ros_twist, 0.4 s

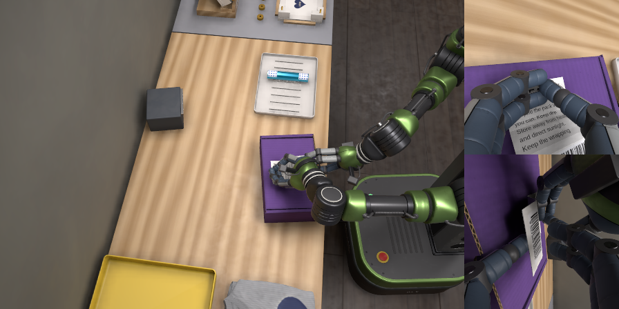R 525 50 117, 95 1 -30, 30 1 95, 16, tips 0 -19 146, 12 14 147, -12 14 147. L 612 54 99, 55 -45 -70, -29 -89 35, 0, tips 0 6 145, 12 -3 146, -12 0 144. Base. Camera 717 606 1186, 1 -49 -87, -100 2 -3

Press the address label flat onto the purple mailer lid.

right_twist: {linear: {x: -0.039, y: 0.000, z: 0.002}, angular: {x: 0.00, y: 0.00, z: 0.00}}
right_gripper: {position: 0.017}
right_thumb: {thumb_x: 0.000, thumb_y: 0.002, thumb_z: 0.000}
right_index: {index_x: 0.000, index_y: 0.000, index_z: 0.000}
right_middle: {middle_x: 0.000, middle_y: 0.000, middle_z: 0.000}
left_twist: {linear: {x: 0.000, y: 0.000, z: 0.000}, angular: {x: 0.00, y: 0.00, z: 0.00}}
left_gripper: {position: 0.000}
left_thumb: {thumb_x: 0.000, thumb_y: 0.003, thumb_z: 0.002}
left_index: {index_x: 0.000, index_y: 0.000, index_z: 0.000}
left_middle: {middle_x: 0.000, middle_y: -0.003, middle_z: 0.002}
cmd_vel: {linear: {x: 0.000, y: 0.000}, angular: {z: 0.000}}
